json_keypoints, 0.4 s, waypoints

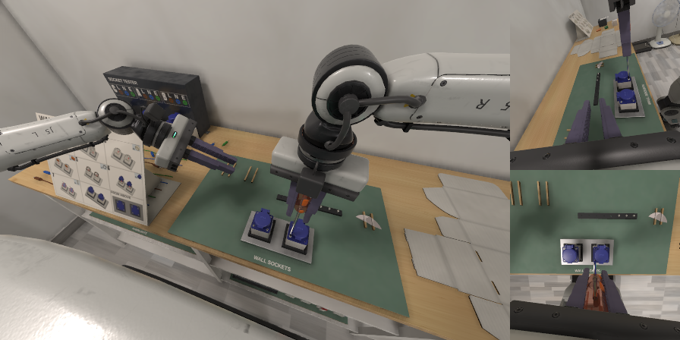R 344 -9 217, 1 -1 -100, -13 -99 1, 25. L 430 187 216, 26 -79 -55, -96 -18 -19, 20. Base. Camera 145 24 545, 64 21 -74, 31 -95 0
{"right": {"points": [343.3, -8.1, 337.4, 347.0, 12.9, 217.2, 341.0, -31.5, 217.6]}, "left": {"points": [399.1, 282.5, 281.7, 411.0, 183.6, 211.9, 449.5, 191.0, 219.4]}, "base": [0.0, 0.0, 0.000]}

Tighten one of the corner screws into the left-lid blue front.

{"right": {"points": [342.5, -7.5, 330.3, 351.0, -1.9, 210.3, 336.8, -15.8, 210.3]}, "left": {"points": [399.7, 282.6, 281.4, 411.6, 183.7, 211.5, 450.1, 191.1, 219.0]}}
